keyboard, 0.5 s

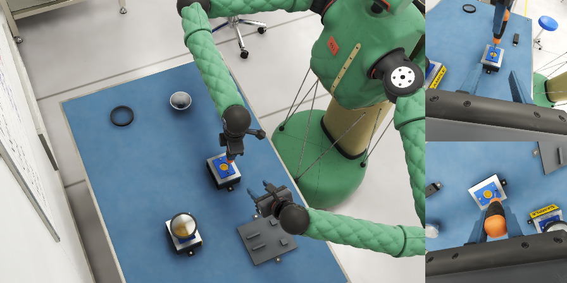R 138 1537 843, 0 100 1, 17 1 -98, 29. L 222 1520 707, -41 55 73, 87 0 49, 50. Base. Camera 1766, 4 87 50, 100 -5 0

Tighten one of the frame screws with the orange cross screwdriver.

R> a1 w3 e57 j1 x29
